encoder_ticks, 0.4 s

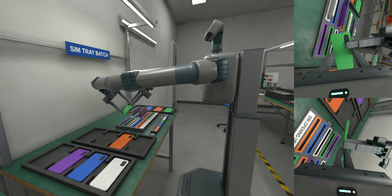R joints 83 8 -90 110 -141 78 -15, 623 160 964, 61 36 -71, 61 36 71, 8. L joints 84 27 -88 53 125 -110 -28, 630 200 950, -61 -36 -71, -61 -36 71, 75. Torso joints 682. Base. Camera 152 997 1193, 37 -91 -19, -93 -37 -2
2989,2145,1027,3301,449,2935,1878,8,3007,2357,1050,2645,3467,791,1728,75,682,0,0,2048

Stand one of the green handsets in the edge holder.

2990,2145,1027,3302,451,2935,1878,0,3006,2356,1050,2644,3467,791,1727,100,682,0,0,2048
